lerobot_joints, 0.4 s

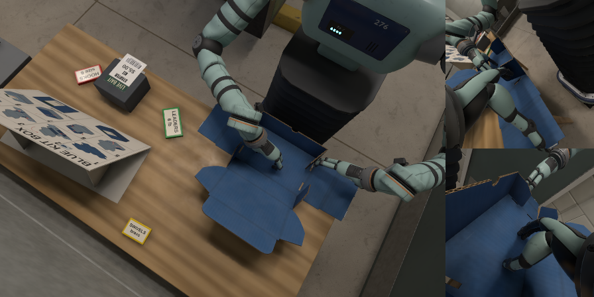R joints 40 30 -40 106 90 -88 -1, 405 -24 874, 0 1 -100, 9 100 1, 57, tips 13 4 104, 17 74 106, 4 73 105. L joints 18 41 -15 123 109 -111 -6, 342 181 893, 0 5 -100, -2 100 5, 81, tips 12 31 89, 18 -109 90, 4 -110 91. Torso joints 272. Base. Camera 699 -34 1732, -27 -13 -95, -54 84 4
{"right_j1.pos": 39.9, "right_j2.pos": 29.7, "right_j3.pos": -40.0, "right_j4.pos": 105.8, "right_j5.pos": 89.7, "right_j6.pos": -88.2, "right_j7.pos": -1.0, "right_grip.pos": 71, "right_thumb_x.pos": 13.0, "right_thumb_y.pos": 3.8, "right_thumb_z.pos": 104.1, "right_index_x.pos": 17.3, "right_index_y.pos": 74.1, "right_index_z.pos": 105.5, "right_middle_x.pos": 3.6, "right_middle_y.pos": 72.6, "right_middle_z.pos": 104.8, "left_j1.pos": 18.2, "left_j2.pos": 41.3, "left_j3.pos": -15.1, "left_j4.pos": 123.4, "left_j5.pos": 109.3, "left_j6.pos": -110.8, "left_j7.pos": -5.7, "left_grip.pos": 100, "left_thumb_x.pos": 12.5, "left_thumb_y.pos": 30.8, "left_thumb_z.pos": 88.9, "left_index_x.pos": 17.7, "left_index_y.pos": -109.1, "left_index_z.pos": 90.0, "left_middle_x.pos": 3.6, "left_middle_y.pos": -110.5, "left_middle_z.pos": 91.0, "t1.pos": 271.7, "forward.pos": 0.0, "left.pos": 0.0, "turn_left.pos": 0.0}

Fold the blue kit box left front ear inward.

{"right_j1.pos": 39.2, "right_j2.pos": 29.3, "right_j3.pos": -40.3, "right_j4.pos": 104.6, "right_j5.pos": 88.9, "right_j6.pos": -87.8, "right_j7.pos": -2.3, "right_grip.pos": 71, "right_thumb_x.pos": 12.3, "right_thumb_y.pos": 4.0, "right_thumb_z.pos": 104.3, "right_index_x.pos": 17.3, "right_index_y.pos": 72.8, "right_index_z.pos": 105.0, "right_middle_x.pos": 3.5, "right_middle_y.pos": 74.5, "right_middle_z.pos": 105.4, "left_j1.pos": 17.1, "left_j2.pos": 37.4, "left_j3.pos": -19.3, "left_j4.pos": 127.0, "left_j5.pos": 103.1, "left_j6.pos": -110.3, "left_j7.pos": -1.9, "left_grip.pos": 100, "left_thumb_x.pos": 12.5, "left_thumb_y.pos": 30.9, "left_thumb_z.pos": 89.5, "left_index_x.pos": 17.7, "left_index_y.pos": -110.0, "left_index_z.pos": 89.4, "left_middle_x.pos": 3.3, "left_middle_y.pos": -110.7, "left_middle_z.pos": 91.1, "t1.pos": 271.2, "forward.pos": 0.2, "left.pos": 0.0, "turn_left.pos": 0.0}
